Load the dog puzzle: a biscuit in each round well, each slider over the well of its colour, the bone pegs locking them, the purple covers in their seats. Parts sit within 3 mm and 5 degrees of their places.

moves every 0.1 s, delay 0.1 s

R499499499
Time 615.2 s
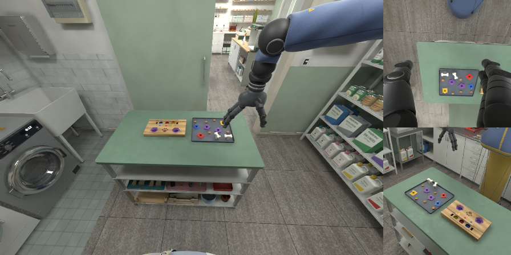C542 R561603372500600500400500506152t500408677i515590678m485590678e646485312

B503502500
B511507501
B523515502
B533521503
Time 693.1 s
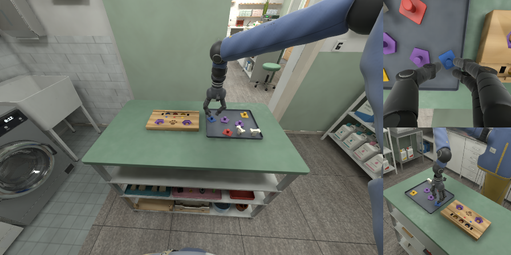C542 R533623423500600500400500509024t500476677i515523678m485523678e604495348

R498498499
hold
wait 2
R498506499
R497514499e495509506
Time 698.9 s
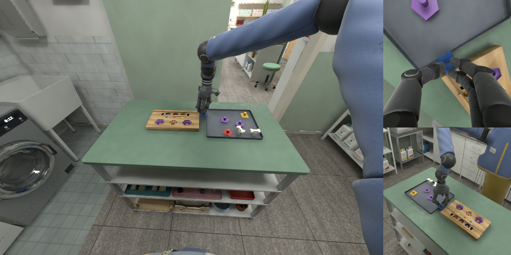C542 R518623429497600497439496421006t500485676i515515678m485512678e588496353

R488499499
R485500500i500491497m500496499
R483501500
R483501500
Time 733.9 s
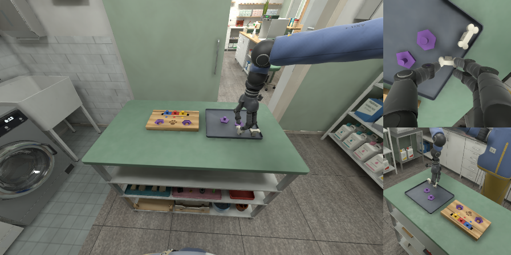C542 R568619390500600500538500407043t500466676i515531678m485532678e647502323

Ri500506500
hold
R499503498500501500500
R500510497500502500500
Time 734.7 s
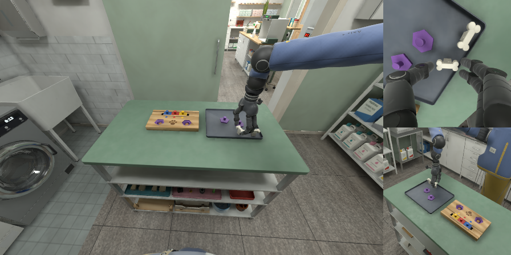C542 R568625389500600500536500407059t500458677i515540678m485540678e647505324

hold
hold
Rt500505500i500495500m500495500
hold
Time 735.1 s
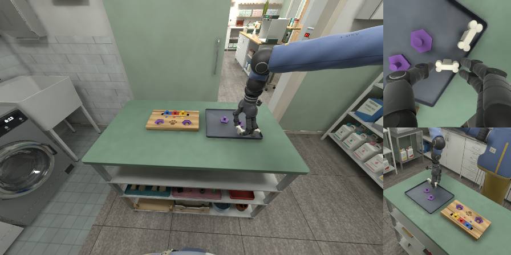C542 R568625389500600500536500407058t500459677i515539678m485539678e647505324

Rt500505500
Rt500505500i500495500m500495500
Rt500505500i500495500
Rt500500499i500501500m500500501
Rt500505499i500497500m500498500
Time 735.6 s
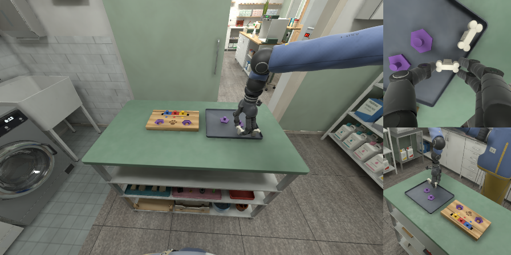C542 R568625389500600500536500407048t500464677i515535678m485535678e647505324

Rt500509498i500494499m500494499
Rt500513497i500490498m500490498
Rt500511497
Rt500512497i500489497m500490497
hold
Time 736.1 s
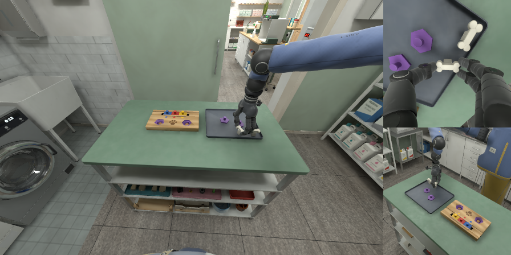C542 R568625389500600500536500407046t500466676i515534678m485534678e647505324

hold
R499488499i500490498
R497477500
R488466503500502500500
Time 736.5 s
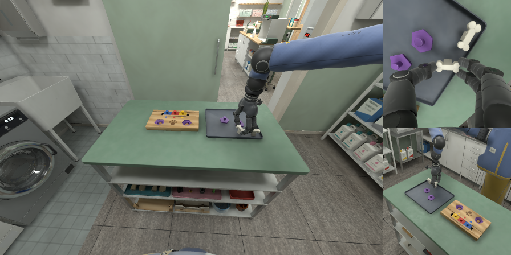C542 R568621389500600500536500407045t500466676i515534678m485534678e647503323

R477462507499504500500
R462470513500505500500e470484518
R451485516500505500500e458480524
R445494518500505500500e450479527
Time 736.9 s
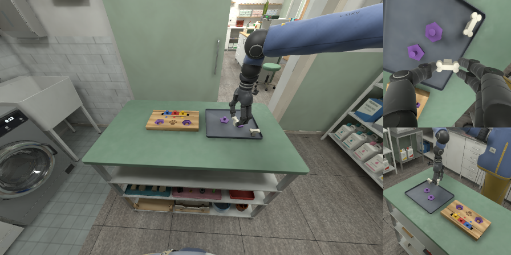C542 R554610395500600500530500405045t500466676i515534678m485534678e635495329

R445497518500506500500e451488528
R446498518500506500500e455499529
R446499519500505500500e456504528
R445499519501505501500e455504526
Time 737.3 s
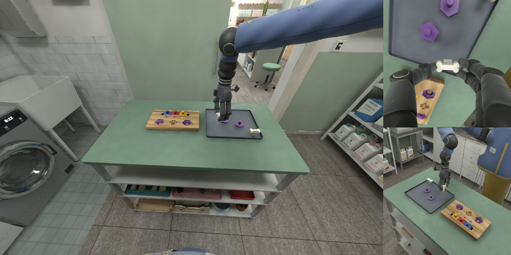C542 R532610403501600499522499402045t500466676i515534678m485534678e615491340

R444499518501505501500
R444498518501506500500
R445499518501506500500
R445499518501505500500
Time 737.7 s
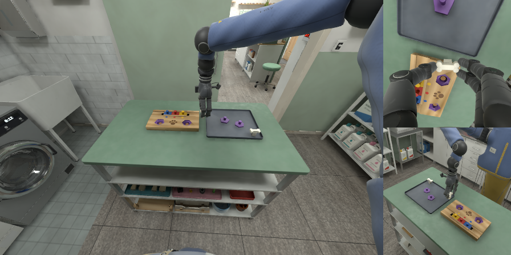C542 R510610411500600500514500401045t500466676i515534678m485534678e595493350

R446498518501505500500e449507517
R445498518500505501500e447507515
R445499518501506501500
R445499518501505500500
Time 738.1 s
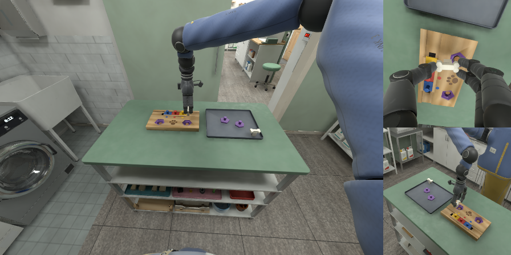C542 R487610419500600499506499400045t500466676i515534678m485534678e573496356

R445499518501505500500e441510509
R445499518501505500500e436502502
R446499518501506500500e436503499
R448502517501505500500e438512500
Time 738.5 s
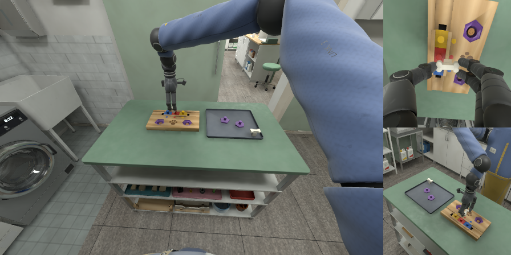C542 R465610427500600499499499400045t500466676i515534678m485534678e547497357

R452507516501505501500
R466513511
R482515506
R495510501501500500500
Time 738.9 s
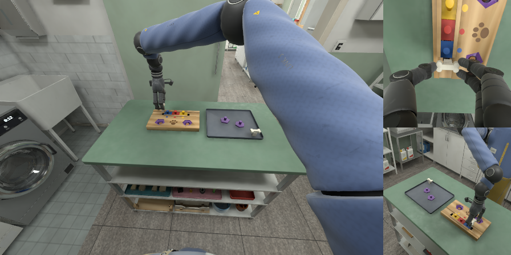C542 R451615432500600499494499400045t500466676i515534678m485534678e531504358

hold
R501498499
hold
hold
